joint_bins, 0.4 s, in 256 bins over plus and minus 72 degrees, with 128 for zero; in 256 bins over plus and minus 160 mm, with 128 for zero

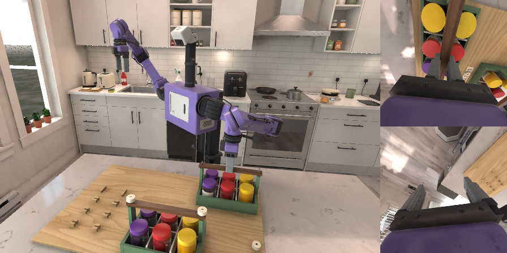R joints 160 33 63 84 24 -148 107, 386 -174 1402, 0 0 -100, 0 100 0, 94. L joints 107 125 92 124 38 139 76, 249 537 1080, 0 0 -100, 76 64 0, 21. Torso joints 808. Base. Camera 867 1063 1564, -57 -74 -36, -79 61 2

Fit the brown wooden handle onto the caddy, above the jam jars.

128 128 128 128 128 128 128 255 128 128 128 128 128 128 128 92 128 128 128 128
